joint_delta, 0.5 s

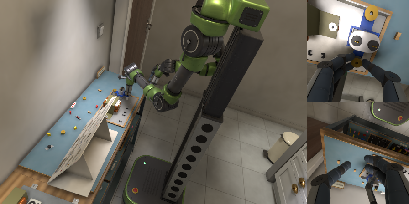R joints -13 -43 127 -50 -66 -80, 289 -262 143, 34 0 -94, -38 91 -14, 29, tips 0 -24 145, 12 22 146, -12 22 147. L joints -43 7 84 27 -59 135, 403 -139 86, 0 0 -100, 17 -99 0, 13, tips 0 15 144, 12 -14 146, -12 -15 146. Torso joints 832. Base. Camera 135 1051 1021, 6 -78 -62, -95 -23 21

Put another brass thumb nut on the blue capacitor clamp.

R500500500500500500501t500500500i500501501m500501501 L500501488503510494487t500483493i500515494m500518492
